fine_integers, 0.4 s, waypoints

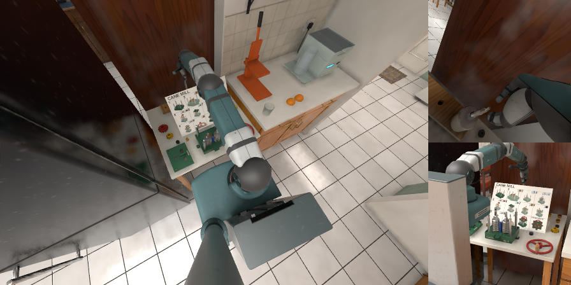R 859 49 241, 4 -7 -100, 99 14 3, 15, tips 15 25 125, 15 68 126, 6 43 74. Base. Camera -2 151 929, 41 -15 -90, -35 -94 0
85942,4906,24137,20121,23150,-409,1547,1543,2524,12457,1543,6819,12573,597,4323,7442,0,0,0

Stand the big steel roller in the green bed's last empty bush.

86562,4911,23852,20031,23132,-344,1562,1520,2507,12462,1506,6833,12564,583,4328,7422,-2,0,-5
